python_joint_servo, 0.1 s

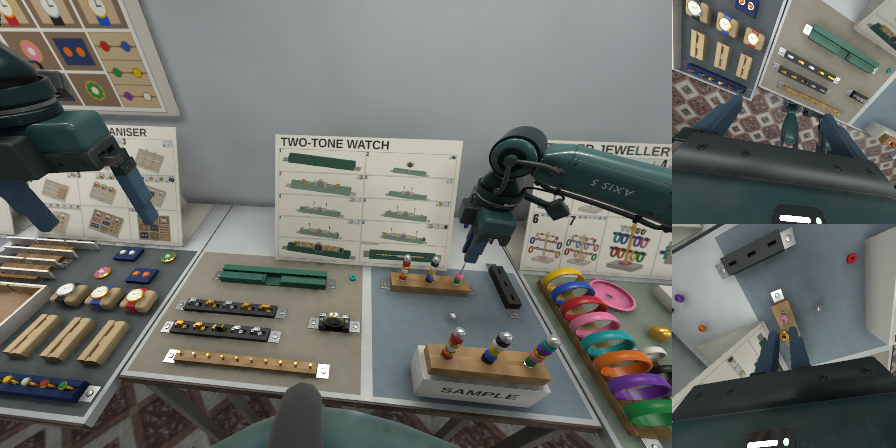R joints 85 64 -84 106 -91 92 152, 438 -312 121, -1 0 -100, -94 34 1, 15. L joints 114 57 -88 108 -71 107 -126, 403 259 289, 1 0 -100, 0 -100 0, 110. Torso joints 314. Base. Camera 114 -10 492, 76 -9 -64, -11 -99 0
right.servo_j([1.482, 1.116, -1.463, 1.853, -1.594, 1.612, 2.649])
right.gripper.move(0.015)
left.servo_j([1.989, 0.998, -1.536, 1.887, -1.233, 1.859, -2.199])
left.gripper.move(0.110)
torso.move(0.314)
base.move(0.000, 0.000, 0.000)

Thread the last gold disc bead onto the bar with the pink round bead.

right.servo_j([1.472, 1.118, -1.466, 1.861, -1.608, 1.595, 2.654])
right.gripper.move(0.010)
